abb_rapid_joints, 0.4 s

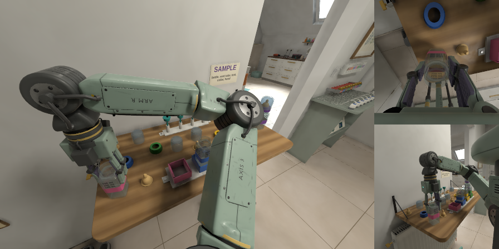R joints 8 115 -59 121 -52 101 97, 378 292 88, -1 0 -100, 44 -90 0, 49. Torso joints 619. Base. Camera 240 26 406, 79 24 -57, 29 -96 0
MoveAbsJ [8.1,114.7,-59.1,120.5,-52.2,100.8,97.1], vmax, fine, tool0;
g_MoveTo 49.0;
Set_torso [618.6];
Set_base [0.0,0.0,0.0];

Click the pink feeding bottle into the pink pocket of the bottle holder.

MoveAbsJ [8.2,115.4,-58.1,119.5,-51.2,101.7,96.8], vmax, fine, tool0;
g_MoveTo 39.0;
Set_base [0.0,0.2,0.0];
